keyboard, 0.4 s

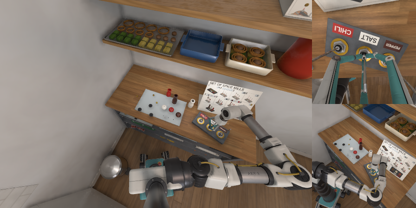R 470 942 300, 0 100 0, 59 0 -81, 9, tips 0 -11 199, 11 6 199, -8 5 199. Base. Camera 1009, -1 87 49, 100 1 0

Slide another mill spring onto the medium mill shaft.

> r27 z6 thumb 0 -4 0 index 3 2 0 middle -4 2 1
